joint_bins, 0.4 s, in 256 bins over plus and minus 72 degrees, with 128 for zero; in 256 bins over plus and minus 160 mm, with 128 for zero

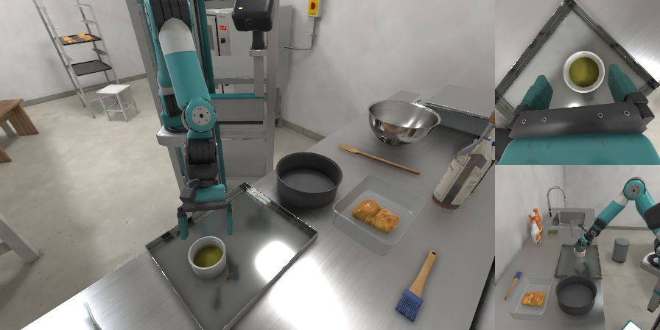R joints -27 32 120 11 -9 -164, 701 86 108, 61 10 -79, 16 -99 0, 94. Torso joints 746. Camera 1044 216 563, -79 -7 -61, -6 100 -4

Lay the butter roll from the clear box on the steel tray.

108 123 123 132 145 132 255 128
